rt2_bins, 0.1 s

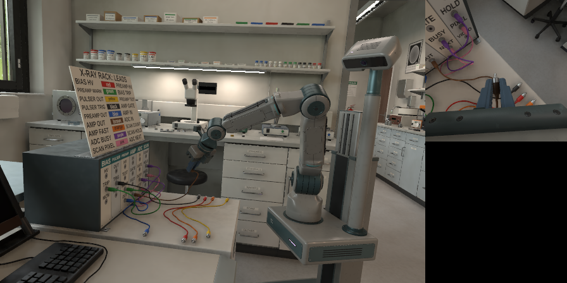R 538 -91 146, 33 -50 -80, -83 -56 1, 12. Base. Camera 711 1079 439, -21 -97 -15, -98 21 6

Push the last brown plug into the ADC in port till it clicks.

0 147 125 136 128 128 148 255 128 128 128
